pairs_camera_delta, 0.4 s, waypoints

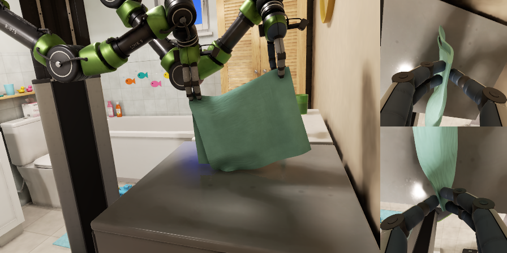R 15 -92 788, 13 96 25, -15 27 -95, 4, tips 0 -14 145, 12 4 146, -12 9 145. L 245 -148 736, 16 98 15, -16 17 -97, 4, tips 0 15 145, 12 -5 146, -12 -8 146. Camera 1191, -9 -97 -25

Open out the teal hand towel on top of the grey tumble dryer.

R: position x=+1 y=+4 z=+9 rotation rx=-0.3 ry=-0.4 rz=+1.9 grip=-4 thumb thumb_x=+0 thumb_y=+6 thumb_z=-2 index index_x=+0 index_y=-5 index_z=-2 middle middle_x=+0 middle_y=-3 middle_z=-1 | L: position x=+1 y=+2 z=+7 grip=-4 thumb thumb_x=+0 thumb_y=-7 thumb_z=-2 index index_x=+0 index_y=+5 index_z=-2 middle middle_x=+0 middle_y=+3 middle_z=-1
